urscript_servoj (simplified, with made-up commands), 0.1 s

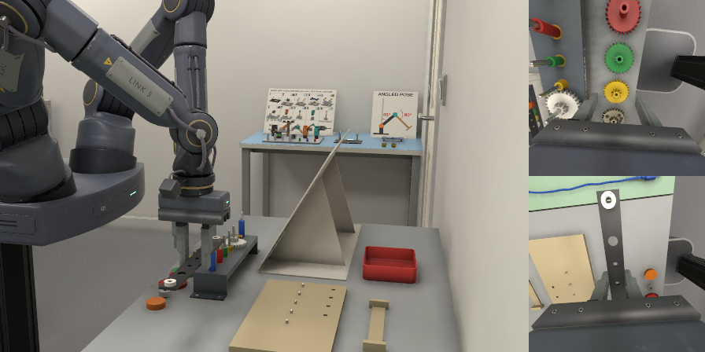R joints 34 42 32 106 -58 51 -56, 449 -273 901, 0 0 -100, -100 0 0, 27. L joints -34 59 -9 118 -39 16 -22, 337 29 826, 0 0 -100, -100 -1 0, 68. Torso joints 580. Base. Camera 790 -1205 1257, -23 95 -21, 97 23 1
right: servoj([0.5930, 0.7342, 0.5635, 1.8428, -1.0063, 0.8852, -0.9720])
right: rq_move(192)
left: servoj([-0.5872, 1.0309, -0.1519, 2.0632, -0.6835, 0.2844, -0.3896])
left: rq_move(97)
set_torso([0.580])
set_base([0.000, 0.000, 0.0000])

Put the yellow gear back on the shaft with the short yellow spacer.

right: rq_move(255)
left: servoj([-0.5888, 1.0362, -0.1541, 2.0614, -0.6844, 0.2792, -0.3876])
set_base([0.000, 0.000, 0.0005])
